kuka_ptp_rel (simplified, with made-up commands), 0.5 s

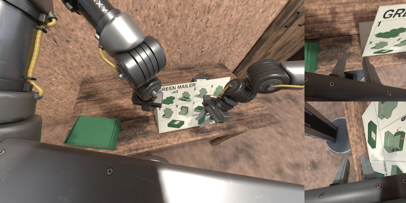R joints 107 45 -119 129 -50 15 -116, 365 -195 175, -23 36 -90, 93 36 -9, 28. L joints 128 -1 -114 136 -56 0 42, 373 60 243, 24 0 -97, 0 -100 0, 36. Torso joints 725. Base. Head 8 55. Camera 122 11 650, 57 8 -82, 14 -99 0

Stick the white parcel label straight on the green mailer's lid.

R: PTP_REL {A1 3.20, A2 19.72, A3 -3.39, A4 -11.22, A5 -2.26, A6 8.34, A7 -0.08}
L: PTP_REL {A1 -0.10, A2 0.34, A3 -0.15, A4 0.13, A5 0.03, A6 -0.18, A7 -0.24}
